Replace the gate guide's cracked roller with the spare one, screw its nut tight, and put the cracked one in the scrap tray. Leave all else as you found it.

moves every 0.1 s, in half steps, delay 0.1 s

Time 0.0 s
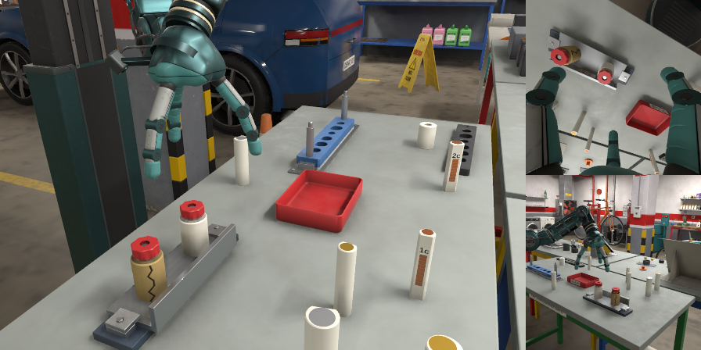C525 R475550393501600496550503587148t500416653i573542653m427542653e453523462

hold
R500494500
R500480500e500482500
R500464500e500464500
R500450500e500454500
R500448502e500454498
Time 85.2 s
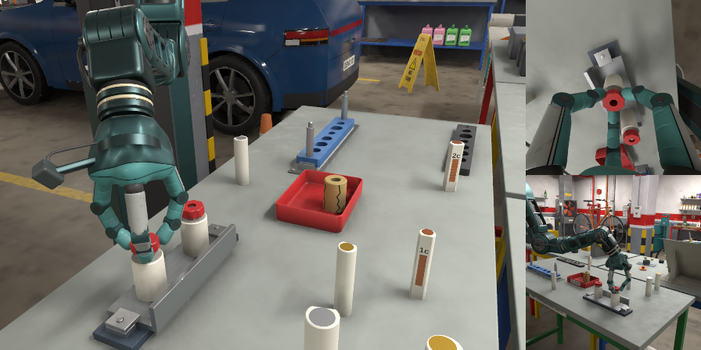C525 R462569364500600499476500597030t500477652i520512652m480512652e455525445

R498500500502492500500t500499500i501501500m499501500
R498500500502462500500t500498500i502501500m499501500
R498500500500426500500t500494500i505503500m495503500
R500500500500402500500t500493500i505503500m494503500
R500500500500392500500
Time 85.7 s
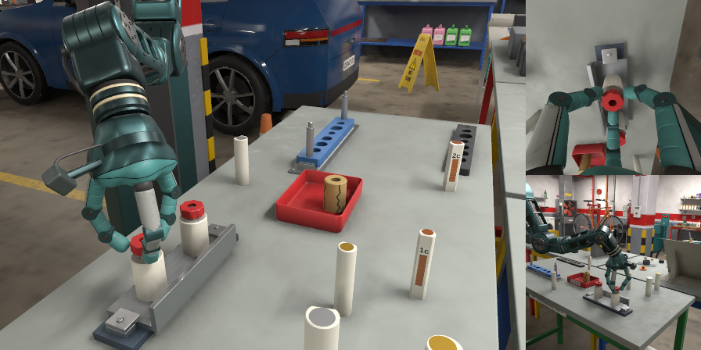C525 R462569364499600500435499576041t500471652i525514652m475515652e453524442

R500500498500388500500i503502501
R500500498502386500500t500502501i499499501m502499501
R500500498502386500500t500504501i497498501m507496501
R502498498500392498500t500505500i496498500m505497500
R502498500500416498500t500506500i495497500m505497500
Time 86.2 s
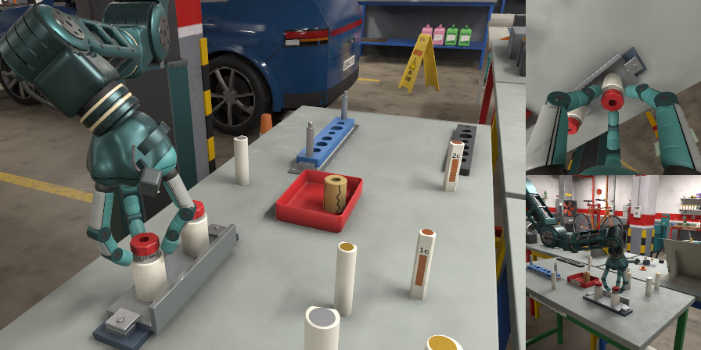C525 R462569363500600500401500486038t500472653i524514653m477513653e450514427

R500498500500444500500t500503500i498499500m501499500
R500500500500470500500t500508497i490494496m511494496
R500500500500494500500t500515494i482489491m519489491
R500500500500536500500t500511495i487492494m515492493
R500500500500576500500t500510496
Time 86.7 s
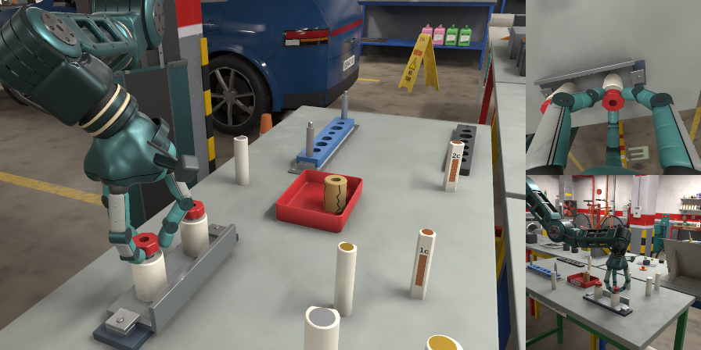C525 R462569363500600500405500469028t500477652i519511652m481511652e450511424

R500500500500600500500i489494495m512493494
R500500500500610500500m513492494
R500500500500614500500i488493495
R500500500500614500500t500512496i487492494m515491493
R500500500498612500500t500512495m515491492
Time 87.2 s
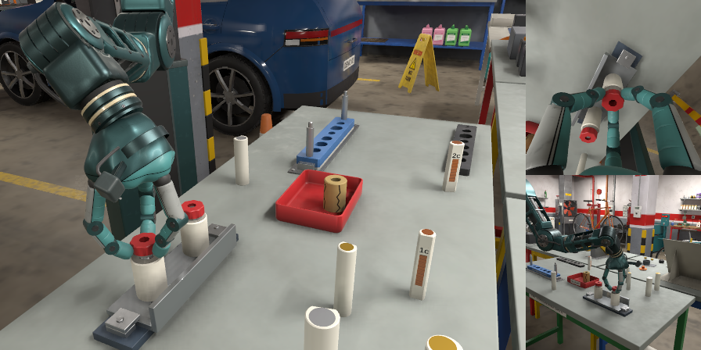C525 R462569364500600501421499561028t500477652i519511652m481511652e451522439

R500500500498608500500t500509496i490494495m511493494
R500500500498584500500t500503499i497498499m504498499
R500500498500556500500t500499500i501500500m499500500
R500500498500530500500t500499500i501501500m499501500
R500500498500506500500t500498500i501501500m499501500
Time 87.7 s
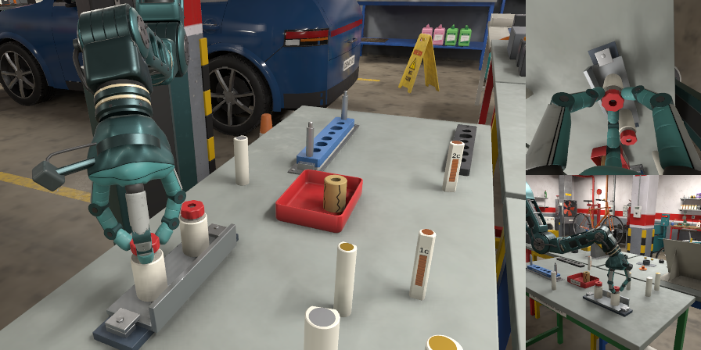C525 R462569364500600500475500597032t500476652i520512652m479512653e455525445

R500500500500464500500t500498500i502501500m499501500
R500500500500424500500t500494500i505503500m495503500
R500502500500400500500t500494500i506503500m494503500
R500502500500390500500
R500500500500388500500
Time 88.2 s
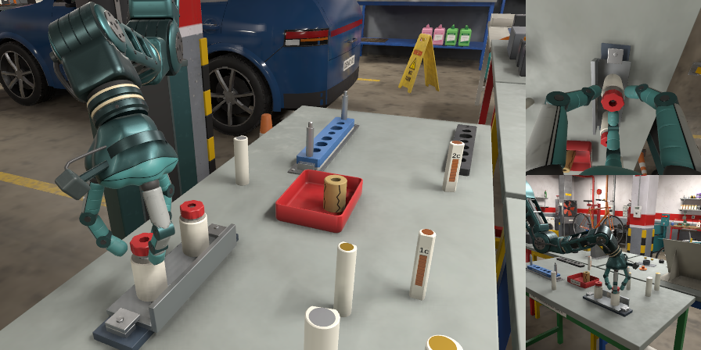C525 R462570364499600500421500562045t500469652i526515652m473515653e452522440

R500498498500388500500t500503500i498499500m504498500
R500498498500386500500t500505500i496498500m505497500
R500500498502390500500t500505500
R502500500502416500500t500505500i496498500m505497499
R502498500500444500500t500504500i496498500
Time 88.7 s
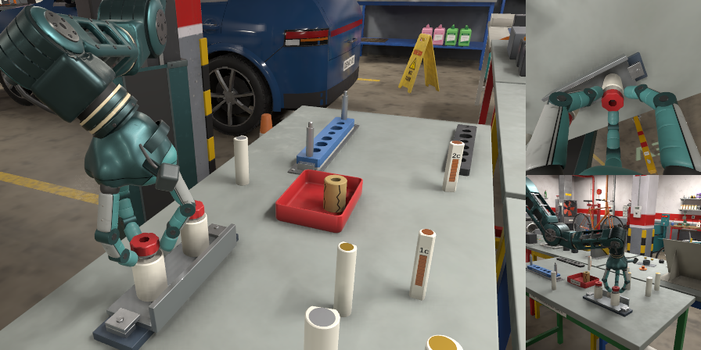C525 R462569363500600500404500472035t500475652i523513652m478513653e450511424

R500498502500472500500t500501500i499499500m501499500
R500498500500496500500t500505498i493496497m508495497
R500500500500536500500t500512495i486492493m516491493
R498500500500574500500t500513494i484491492m516491491
R500500500500600500500t500511495i487492493m515492492
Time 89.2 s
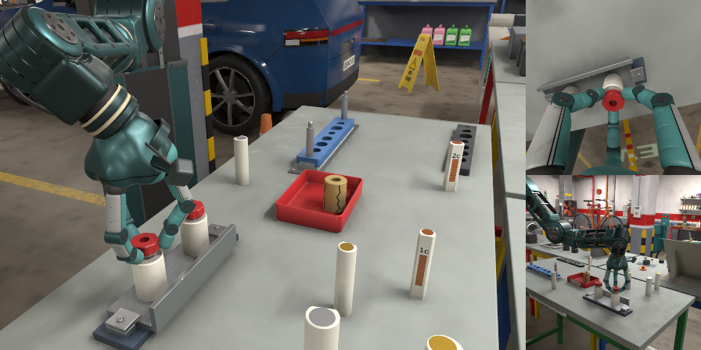C525 R462569363500600500401500485028t500477652i520511651m481511652e450513427

R500500500500610500500i488493494m513492493
R500500500498614500500t500512495i486492493m515491492
R500500500498614500500t500514494i484491492m518490491
R500500500498612500500t500516493i482489490m520488489
R500500500500608500500t500512495i486492493m515491492
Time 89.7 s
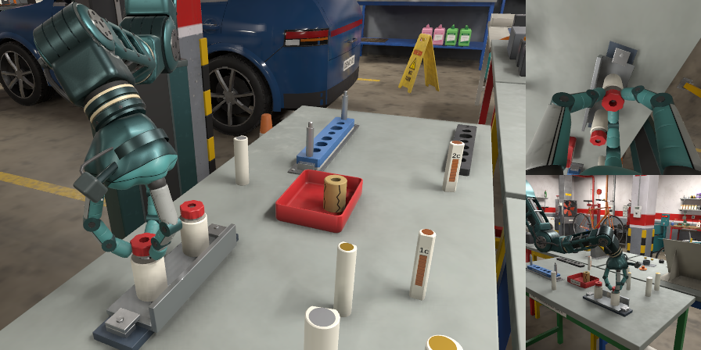C525 R462570364500600500435499576028t500478652i519511651m481511652e452523442

R500498500500586500500t500504499i495497498m505497498
R500498500498558500500t500499500i501500500m499500500
R500500500498530500500t500499500i501501500m499501500
R500500500500504500500t500498500i502501500m499501500
R500500500500462500500t500498500i502501500m499501500
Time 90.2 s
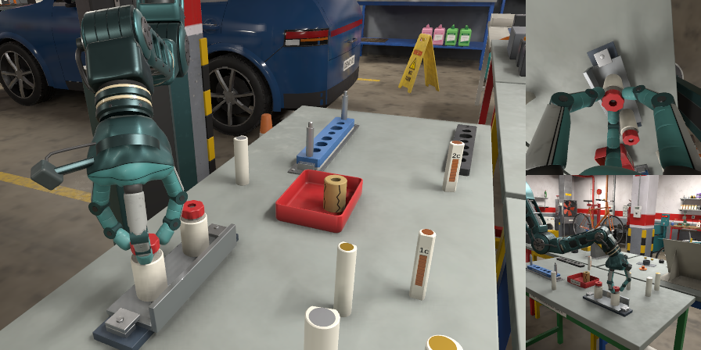C525 R462569364500600500475500597032t500475652i521512652m479512652e455525445

R500500500500426500500t500494500i505503500m495503500
R500500500502400500500m494503500
R500500500502390500500t500496500
R500500498500388500500t500498500i502501501
R500500498500386500500t500502500i499499501m502499500
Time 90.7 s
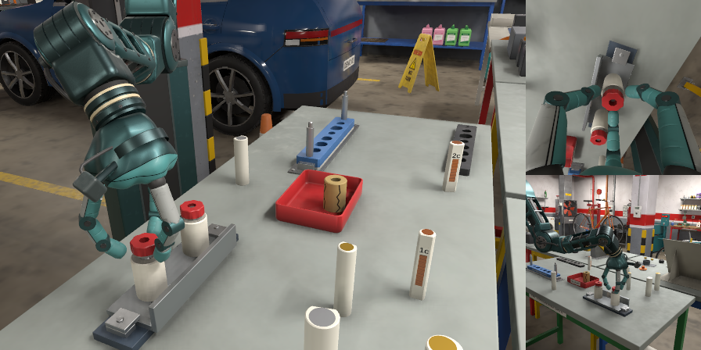C525 R462570364499600500410499544045t500469652i526515652m473515652e451521437

R500500498500388500500t500504500i497498500m504498500
R500500498500392498500t500504500i496498500
R500500500500414498500t500504500i496498500m504498500
R500498500500444500500t500504500i496498500m504498500
R502498500500472500500t500500501i499500500m501500500
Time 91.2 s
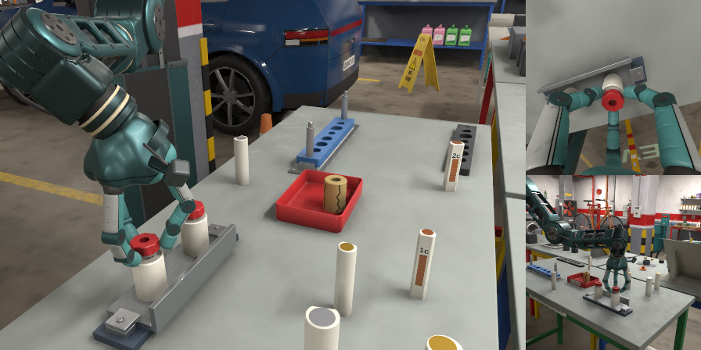C525 R462570363500600499407500464034t500475652i522513652m478513652e450510423

R500498500500496500500t500508497i490494496m510494496
R500500502500536500500t500516493i480489490m519489490
R500502500500576500500t500514494i483490491m517490491
R498500502500600500500m516491492
R498500502500610500500t500514494i482490491m518490491
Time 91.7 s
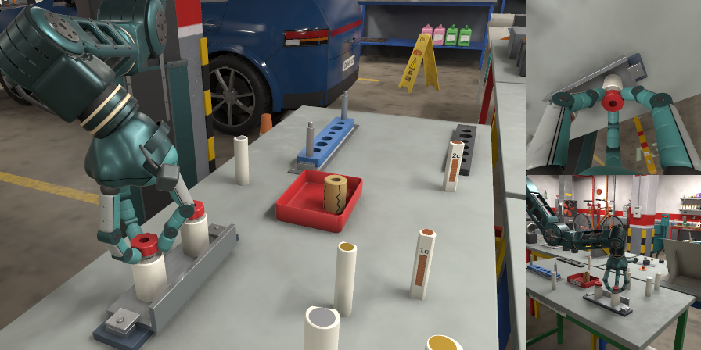C525 R462570363500600500400500505028t500478652i519511651m481511651e450516430

R500500502500612500500i482489490m518489490
R500500502500612500500t500516493i480488489m520489489
R500500502500614500500t500517492i478488488m521488488
R500500502500610500500t500513495i484491492m516491492
R502500500498584500500t500504499i494497498m506497498
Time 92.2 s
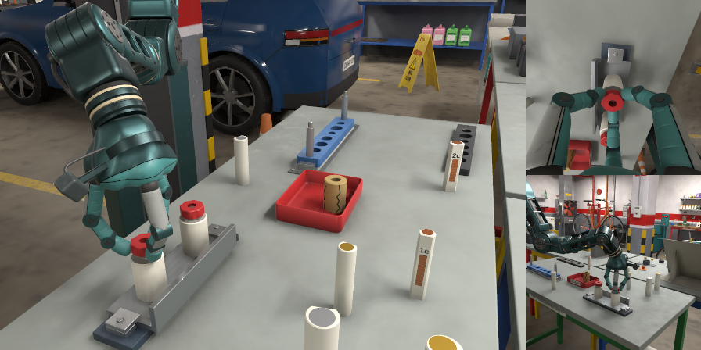C525 R462570364500600501451499587027t500478652i519511651m481511651e453524443

R502500500498556502500t500499500i501500500m499500500
R500500500498528502500t500499500i501501500
R500500500500510500500t500498500i501501500m499501500
R500500500500502500500t500498500i501501500m498501500
Rt500494500i505503500m495503500
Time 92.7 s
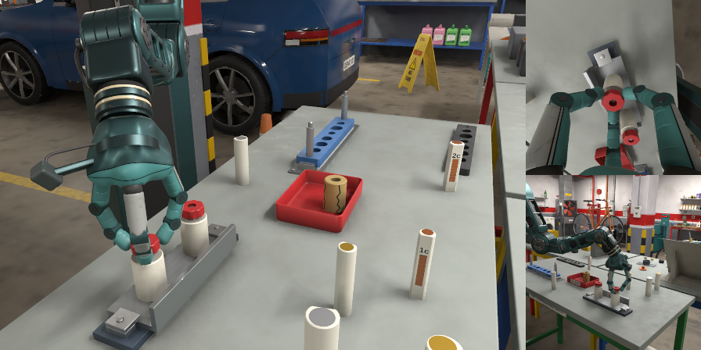C525 R462569363500600500475500597033t500475652i522512652m479512652e455525445

R500500500i506503500m495503500
Rt500496500m496503500
R500500500500498500500t500498500
R500500500500470500500
R500500500500432502500
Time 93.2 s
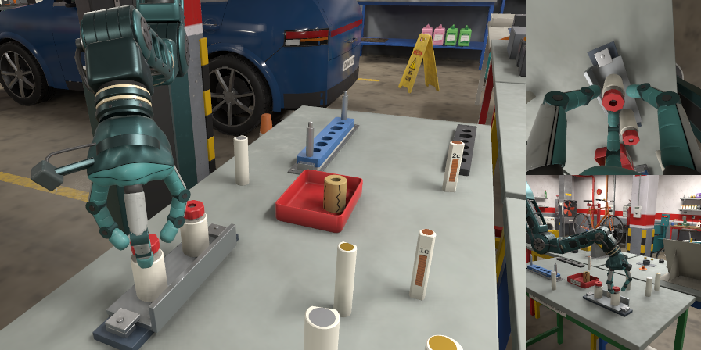C525 R462570364500600500468500595046t500469652i527516652m473515652e455525445

R498500500500404500500
R498500500502392500500
R500500498500388500500
R502500498500388500500t500501500i499500500
R500500498500388498500t500504500i496498500m503498500
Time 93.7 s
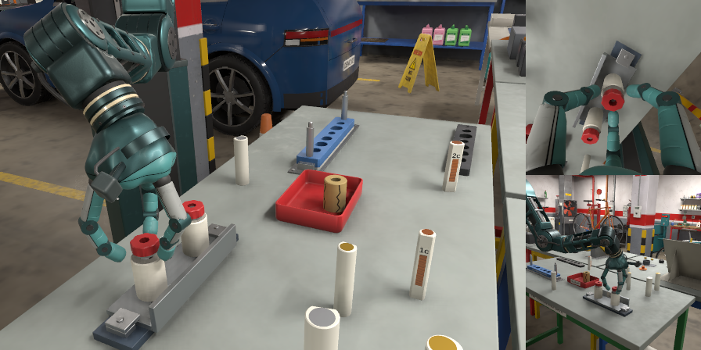C525 R462570364499600500404499529046t500469652i527516652m473515652e450519434

R500498498500388498500
R500498498500410500500t500504500i496498500
R502498500500438500500t500504500i496498500m503498500
R502500500502466500500t500504500i496498500m503498500
R500500500t500504500m503498500
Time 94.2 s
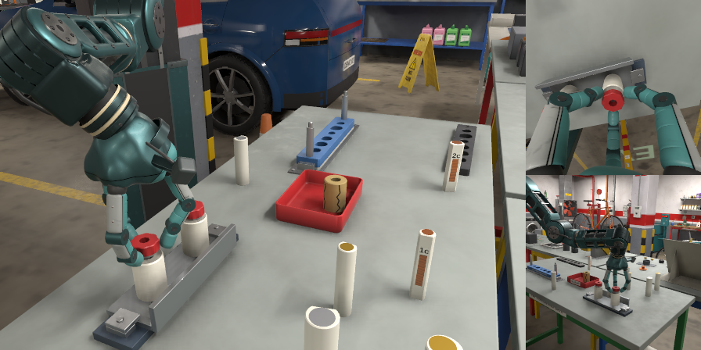C525 R462570363500600500408500461034t500475652i522512652m478513652e450510423

R498500500500528500500t500500501i500500501m501500500
R498500500500570500500t500506498i493496497m507496498
R498500502500596500500t500510496i487493494m511493495
R500500502500608500500t500511495i487492493m512493494
R500500502500612500500
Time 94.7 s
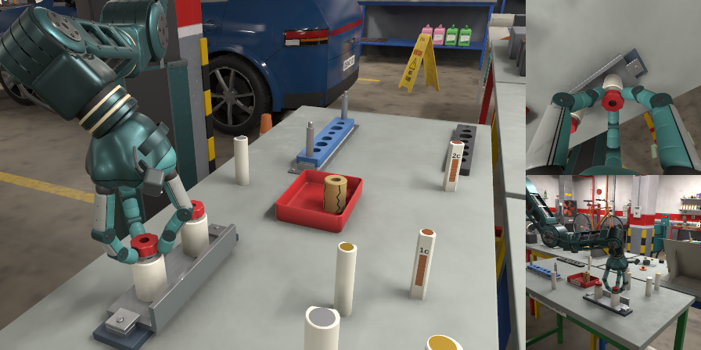C525 R462570363500600500402500520028t500477652i519511652m481511651e450518432

R500498502498614500500t500511495i487492494m512493494
R500498502498614502500t500512494i486492492m513492493
R502498500500612500500t500511495i487492494m512493494
R502498500498588500500t500505498i494497498m505497498
R502498500498562500500t500499500i501500500m499500500
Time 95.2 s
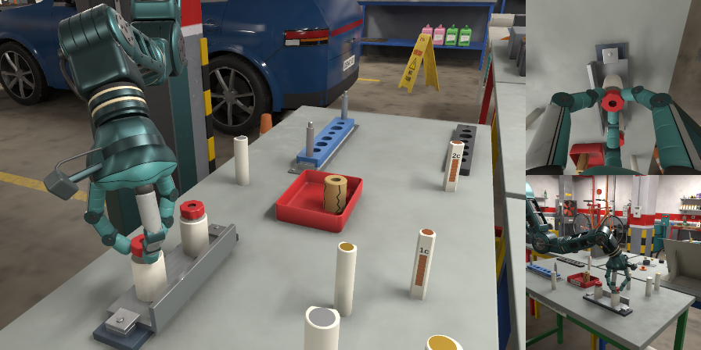C525 R462570364500600500461500592028t500477652i519511652m481511651e454525444

R500498500500534500500t500499500
R502498498500512500500t500498500i501501500m499501500
R500500500500472500500t500498500i502501500m498501500
R500500500500432500500t500495500i504502500m496502500
R498500500500404500500t500494500i506504500m495503500
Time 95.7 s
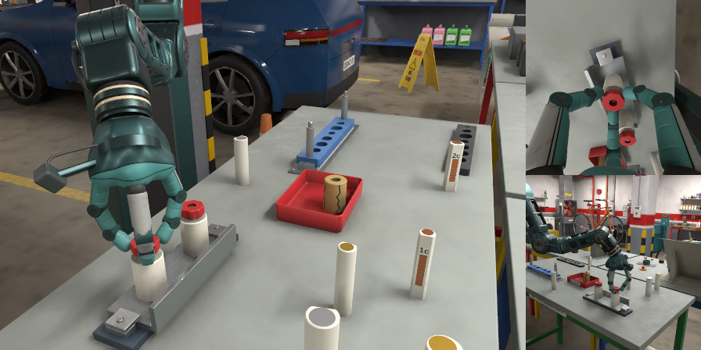C525 R462570364500600500454500589036t500473652i522513652m477513652e454525444

R500500500500392500500i505503500
R500500498500388500500
R500500498500386500500t500501501i499499501m500500501
R500500498500386500500t500504501i496498501m503498501
R500500500500388500500t500505500i496498500
